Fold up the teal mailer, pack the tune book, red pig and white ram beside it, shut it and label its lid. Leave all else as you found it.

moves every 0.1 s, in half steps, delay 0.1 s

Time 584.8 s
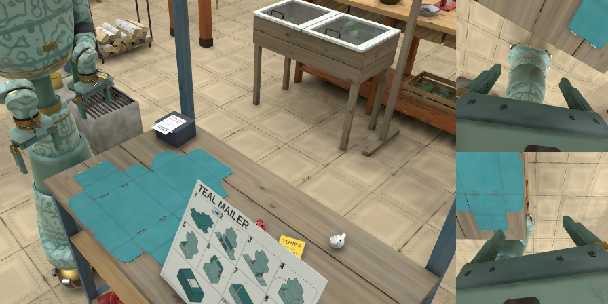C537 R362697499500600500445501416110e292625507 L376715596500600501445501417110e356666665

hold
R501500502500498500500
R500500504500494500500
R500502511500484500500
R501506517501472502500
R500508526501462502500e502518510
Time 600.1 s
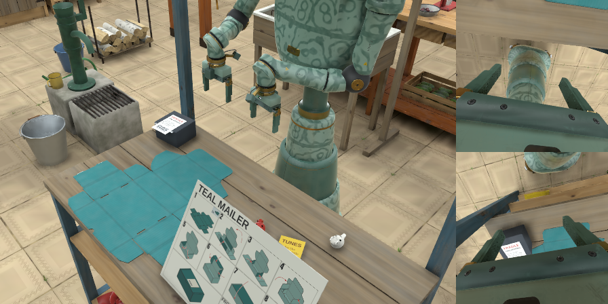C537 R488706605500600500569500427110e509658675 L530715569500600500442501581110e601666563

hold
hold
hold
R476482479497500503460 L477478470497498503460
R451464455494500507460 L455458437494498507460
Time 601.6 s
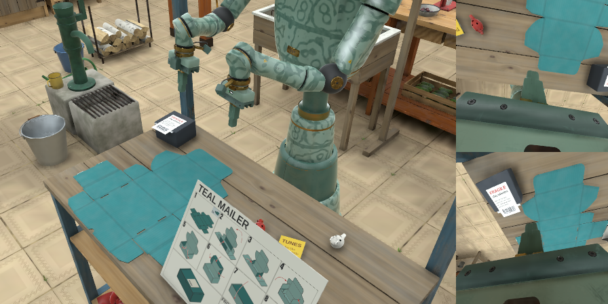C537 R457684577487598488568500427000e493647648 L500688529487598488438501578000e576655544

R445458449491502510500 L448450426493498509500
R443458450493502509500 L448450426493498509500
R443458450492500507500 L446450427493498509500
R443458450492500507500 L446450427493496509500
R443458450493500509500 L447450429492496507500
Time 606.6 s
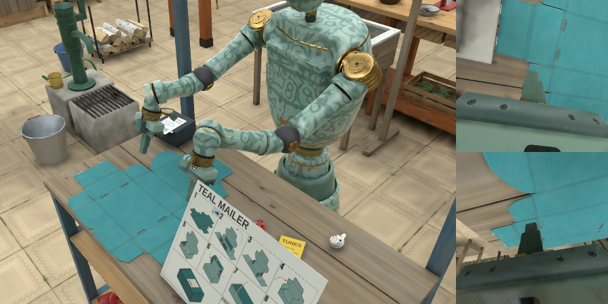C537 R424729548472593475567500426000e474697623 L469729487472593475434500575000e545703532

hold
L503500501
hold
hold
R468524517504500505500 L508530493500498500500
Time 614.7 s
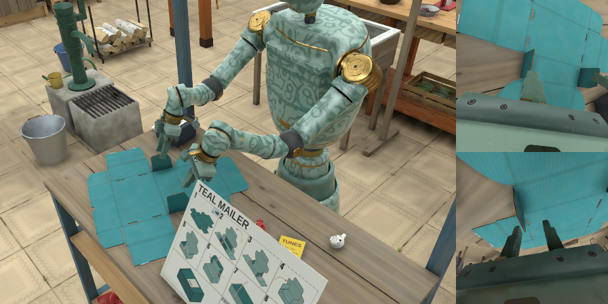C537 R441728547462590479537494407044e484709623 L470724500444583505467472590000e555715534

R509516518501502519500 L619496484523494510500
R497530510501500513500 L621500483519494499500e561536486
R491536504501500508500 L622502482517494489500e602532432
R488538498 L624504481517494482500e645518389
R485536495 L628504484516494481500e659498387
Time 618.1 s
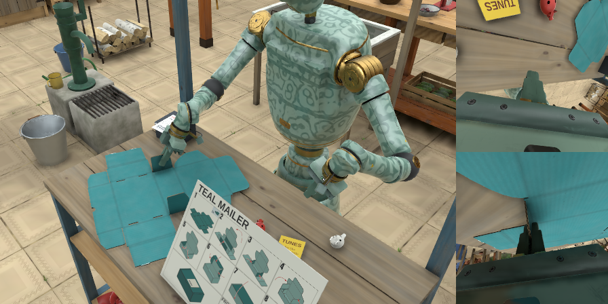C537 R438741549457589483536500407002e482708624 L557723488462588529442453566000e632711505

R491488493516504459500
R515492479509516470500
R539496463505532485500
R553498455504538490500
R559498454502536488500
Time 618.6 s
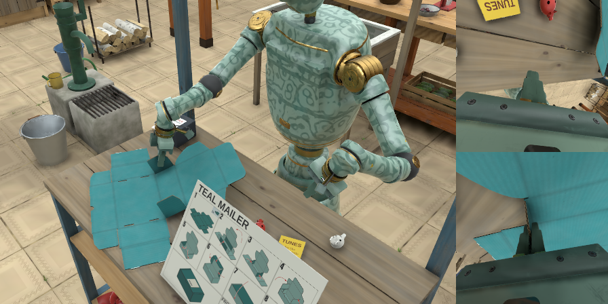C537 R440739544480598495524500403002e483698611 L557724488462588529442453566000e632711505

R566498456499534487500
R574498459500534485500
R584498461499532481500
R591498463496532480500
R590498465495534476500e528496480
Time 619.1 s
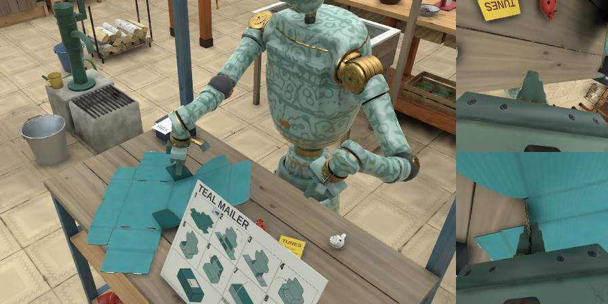C537 R461739531492600501486500401002e495692596 L557724488462588529442453566000e632711505

R585498470494536474500e517498489
R580498484493538477500e511520506
R580498500492536481500e507544523
R579500513492534486500e504554535 L501500502
R577502520492534486500e498554542
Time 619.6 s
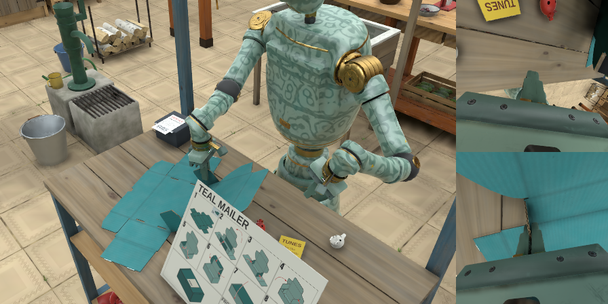C537 R484738526508600495453499412002e499700599 L557724488462588529442453566000e632711505

R575500519492536486500e491544542
R571502516493538488500e489534537
R569502511493540488500e500532530
R566502508491542489500
R560502504490542491500
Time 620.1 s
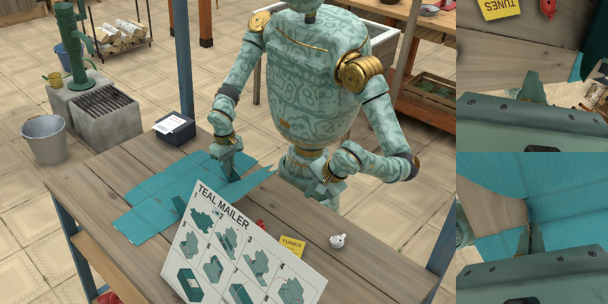C537 R504738530514598484424500435002e499710607 L557724488462588529442453566000e632711505

R554502500491544495500
R549502497491546495500
R543502495491544495500
R525502498495526498500
R508502499497508499500
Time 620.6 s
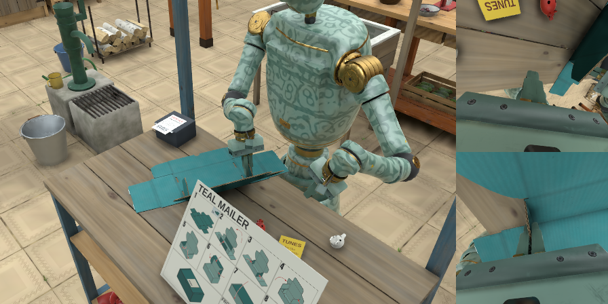C537 R517738529509596474405500468002e504715609 L557724488462588529442453566000e632711505

hold
hold
hold
B498505501
B495513503
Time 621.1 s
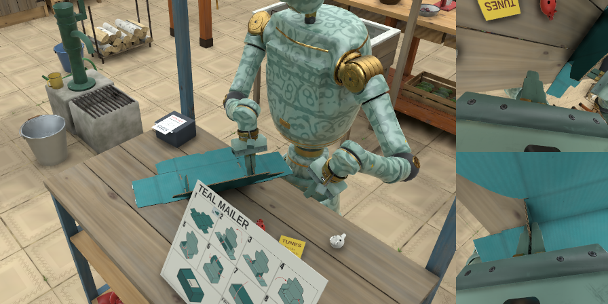C537 R518738529508596473404500471002e506716609 L557724488462588528442453566000e633711505

R504502498 B491522504
B488529505
B486532506
B486533507
B487531506
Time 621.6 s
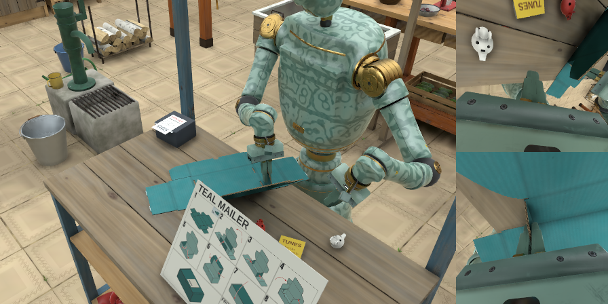C537 R535738519509596473405501470002e520716599 L575724478461588528440453565000e649711497

B489527505
B491520504
B495511503
hold
hold
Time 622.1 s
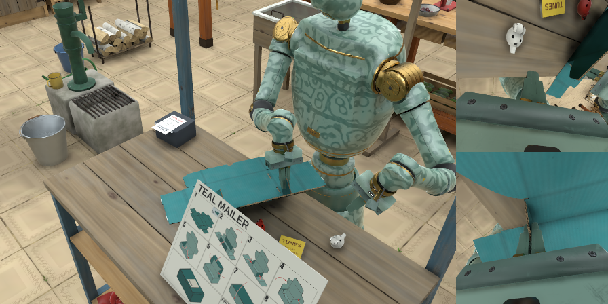C537 R545738513509596473405501468002e529716592 L585724473461588527440453564000e659711493

hold
hold
hold
hold
R493500492500520500500
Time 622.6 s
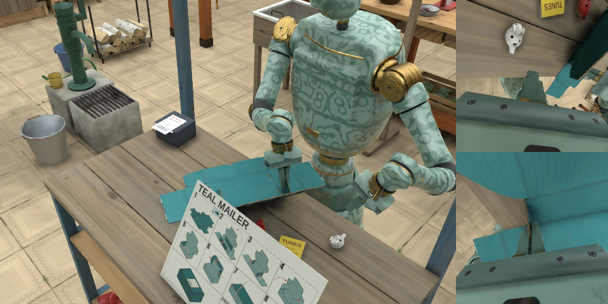C537 R545738513510596473405501468002e529716593 L585724473461588527439453564000e659711493

R482502483498542501500
R475502480498550501500
R468502481497552499500
R461502473496550502500e490484487
R454502467496550502500e481474480
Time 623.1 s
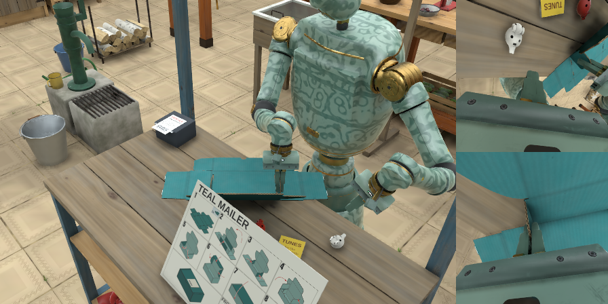C537 R538738507497596472401501512002e530713589 L585724473461588527439453564000e659711493

R450502467498550501500e490472476
R448502467499550503500e488468477
R441502477497548503500e478468483
R435502488497548503500e479476491
R432500498497546503500
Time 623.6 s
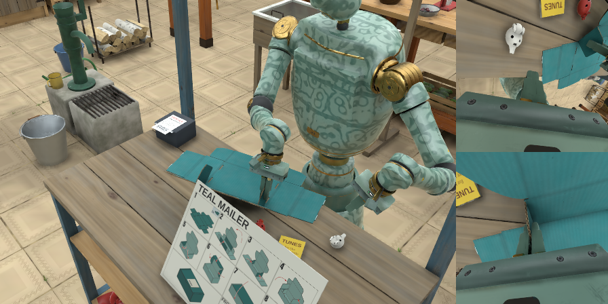C537 R523738500485596477418501557002e526704583 L585724473461588527439453564000e659711493

R437502500501540502500
R457502496508524494500e487464479
R480502493514508488500e487450473
R490500496511502489500
hold
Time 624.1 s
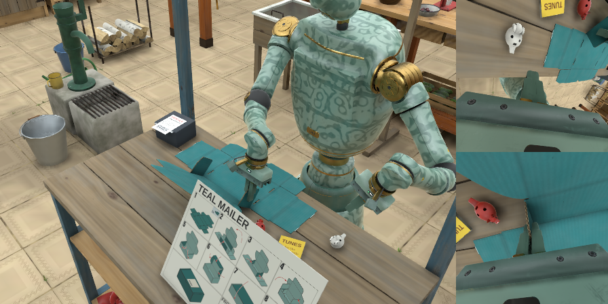C537 R514738499488599489430500572002e524694577 L585724473461588527439453564000e659711493

hold
hold
hold
R500500500499498503534 L489504520496500495500
R504496505 L477508540491500493500
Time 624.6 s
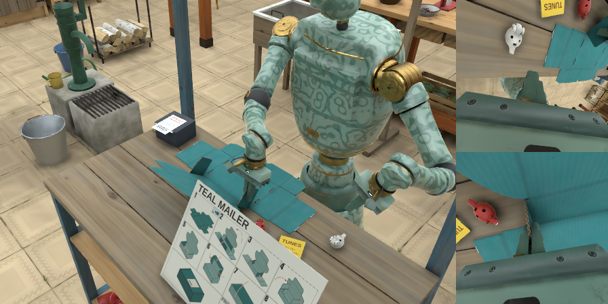C537 R514738499488599489430500571019e524695577 L584724474462589526439455565000e659711493

R523482525497500503500e486528525 L476510547488498492500e486510503
R540470551495500504500e476544542 L476510547488498492500e484510502
R527476577497500503500e474554558 L474510547490500491500e483504496
R502486594e457544569 L476510547490500491500e481500491
R478494600e423516581 L475510545490498491500e478500489
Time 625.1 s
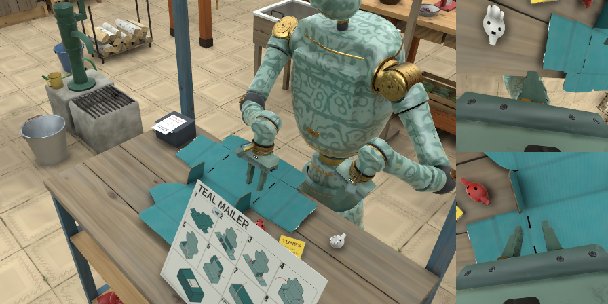C537 R519733515485598485430500571036e517705590 L577727487470594516435468569000e654712492

R465500603504500498500e408494587 L473510546490498491500e473498487
R459502605505500496500e411482593 L473508546490500491500e467498483
R461502605 L475508545490500491500
R461502605505500496500 L475510545491500493500
R461502605 L475510545491500493500
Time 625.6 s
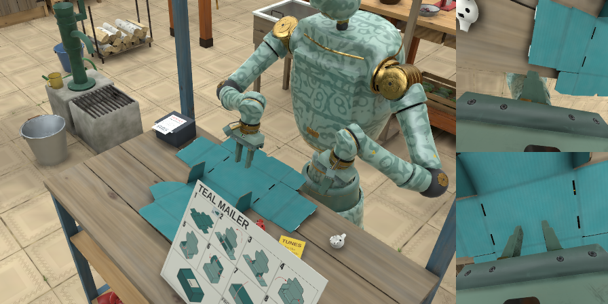C537 R509733543487598487430500571036e496704616 L570731499478597505432481571000e645711487

R461502605e471498603 L476508547490500491500
R461502605503502497500e480498605 L475508545490500491500
R461502605505500496500e488494607 L475510545490498491500e437482478
R461502605e495490608 L476510547490498491500e432472476
R461502605504500498500e504486609 L478508546490500491500e427470480
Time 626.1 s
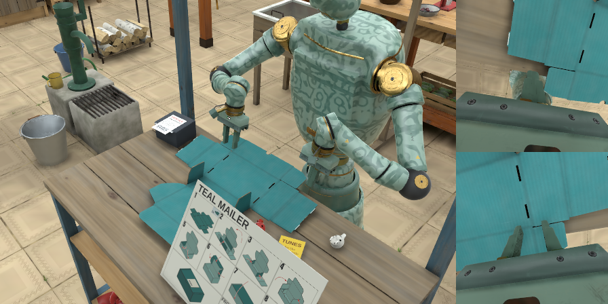C537 R498734571489599488430501571036e492703645 L562734512486599495430494571000e627707481

R462500598e509484600 L479508543491500493500e429472486
R478500561504500498500 L487504527494500496500
R493500520
hold
L502500499
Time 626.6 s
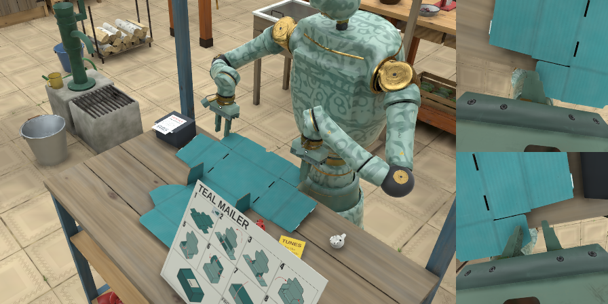C537 R493734585490599490430500571036e493700659 L559735517490599490430500571000e617703479

hold
hold
R500500500
R499500503 L501500502
hold
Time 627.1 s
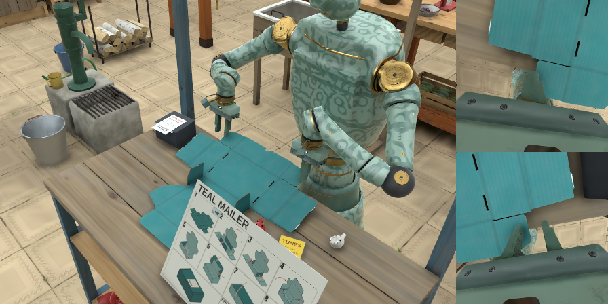C537 R493734585490599491430500571036e493700660 L559735518490599490430500571000e617703479

hold
hold
R529498464500500500464 L504500490
R558498431 L507504480e519494494
R568502418 L506512482e519496494
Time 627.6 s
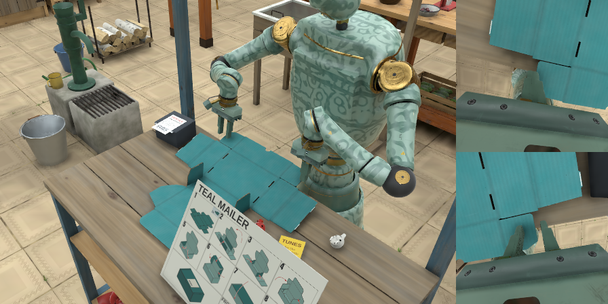C537 R499734578490599491430500571001e491701651 L560735516490599490430500571000e620703479

R565508426 L504520494e516506502
R543524458 L503526501
R521540489 L500530500
R510546503e533544512 L499534503
R504544505 L499536503
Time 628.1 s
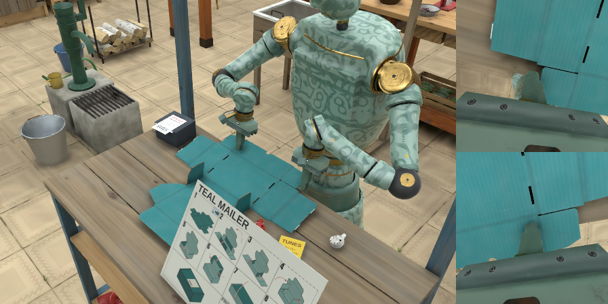C537 R509741567490599491430499571000e494706639 L560742515490599490430500571000e623706480

R504536505 L501532502
R503528503 L500528500
R501520502 L500522500
R500512500 L501514502e510514513
R500508500 L500506500
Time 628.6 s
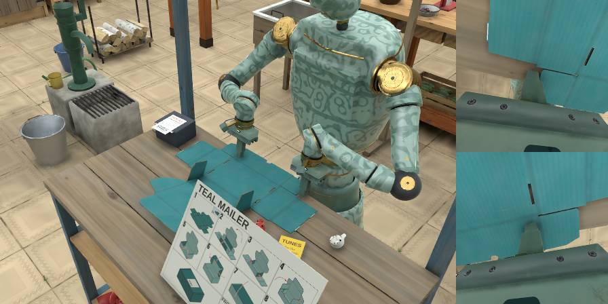C537 R509749568490599490430500571000e500713642 L560750515490599490430500571000e627712485

hold
hold
L498502505
L495500509
L493500514502502499500
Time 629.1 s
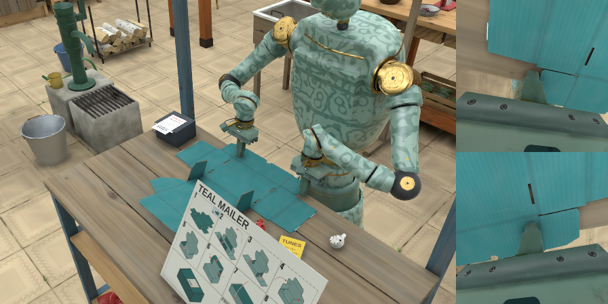C537 R509749568490599491430500571000e500713642 L560750516490599490430500571000e626712486

L490498513
L492490507
L492480507
L491470510
R502508499 L488460513
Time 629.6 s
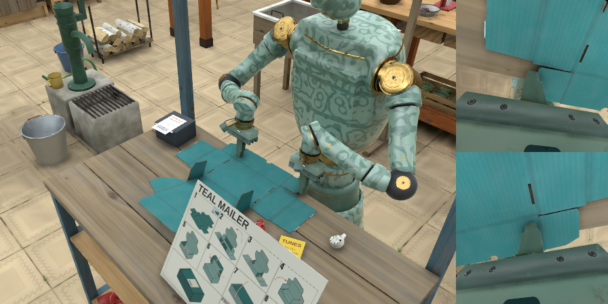C537 R509749568490599491430499571000e500713642 L559746517491599490430501572000e622710484

L482456518
L476458525
L470462532e440462486
L466472538e438460491
L456494546507500506500e450488510
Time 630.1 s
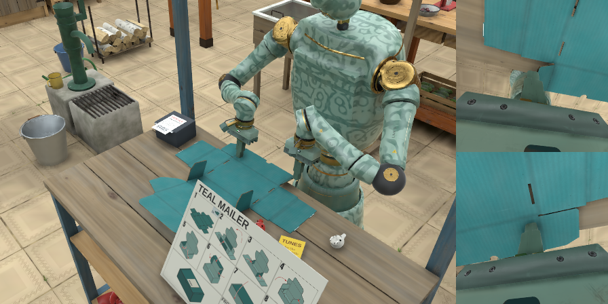C537 R509749568490599491430499571000e500713642 L553735524490599490430501572000e607699480

L448512552512500513500e469526530
L448524554515502515500e487552542
L451532550518502517500e503562549
L462538539514502514500e515560548
L474542526511502511500e523550540
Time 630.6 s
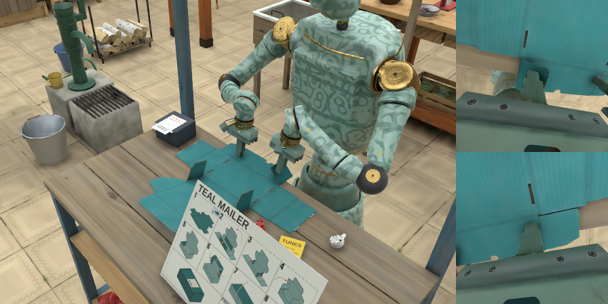C537 R509749568490599491430499571000e500713642 L540742536480598502432485571000e602708488

L486538514506500508500e521534526
R502506499 L494528507e517520515
R499492503 L498516501
R491478510499502498500
R463476537e486482540
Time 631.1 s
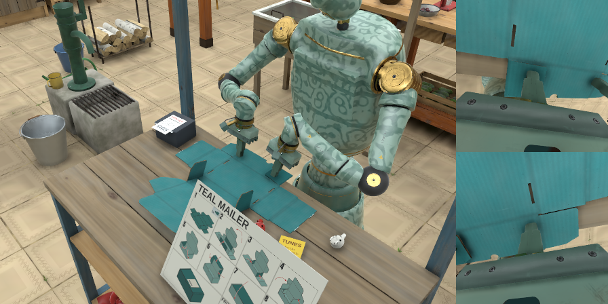C537 R509747569490599491430500571000e500713642 L538748539475597505433479571000e606716494

R437484563e491480573
R428496573e499478587
R431506569e507480581
R454516547
R479522522501500502500
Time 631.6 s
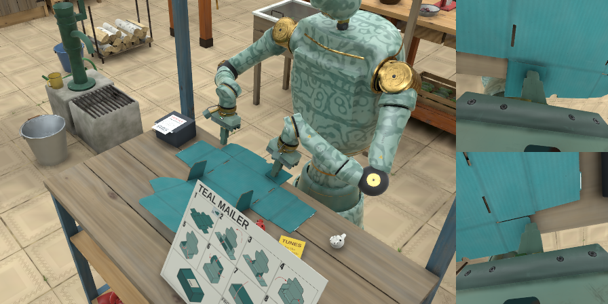C537 R492746586491599490430500572000e499707662 L538748539475597505433479571000e606716494

R492522506
R498516501
R500508500
hold
hold
R500502496
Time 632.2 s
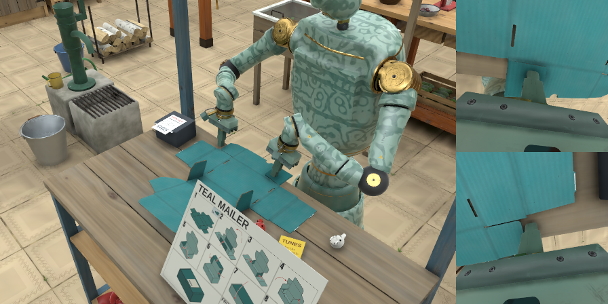C537 R491750587490599490430500572000e501708663 L538748539475597505433479571000e606716494

R503500492
R506500489
R508500488
R506492493
R505482496
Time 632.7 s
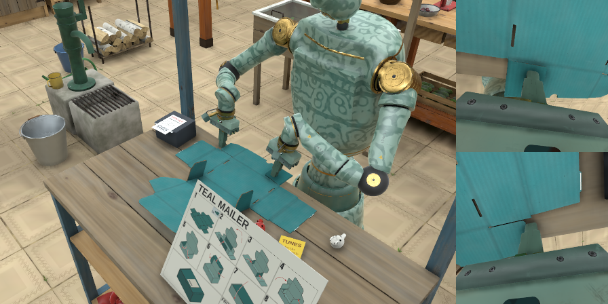C537 R492749585489599491430499572000e500708661 L538748539475597505433479571000e606716494

R508470493
R510462487
R516458481
R522458476
R528464469
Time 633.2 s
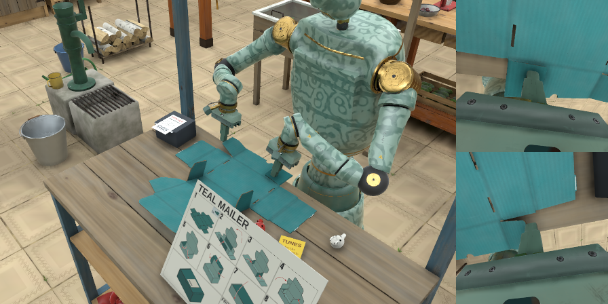C537 R495738582489599491430498572000e494703656 L538748539475597505433479571000e606716494

R535474464497500497500e487496458
R546494453493500492500e504518457
R551514445488500487500e520536459
R552526446485498485500e533548469
R547534451483498485500e542554481
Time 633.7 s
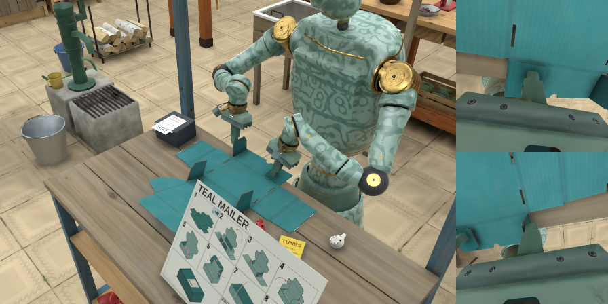C537 R506737571495599485430507571000e494705647 L538748539475597505433479571000e606716494

R538540461486498486500e546552492
R528544473489498489500
R514538486
R503522497
R493474505501502502500
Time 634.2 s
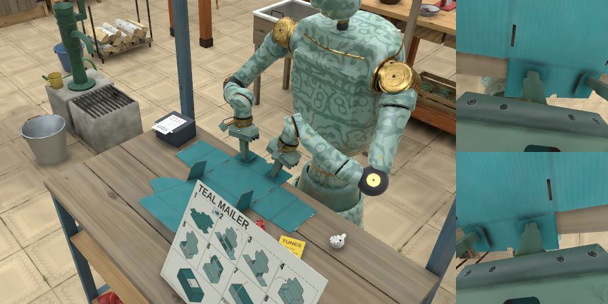C537 R514747563504597476431520569000e505718645 L538748539475597505433479571000e606716494

R487432510505502507500
R481406517511500511500
R480406519513500512500
R485440515510502509500e456438481
Re486480493
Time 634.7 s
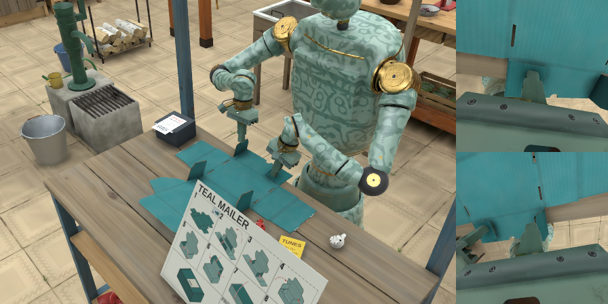C537 R510728567496599484430509571000e490700640 L538748539475597505433479571000e606716494

hold
hold
hold
hold
R497500499
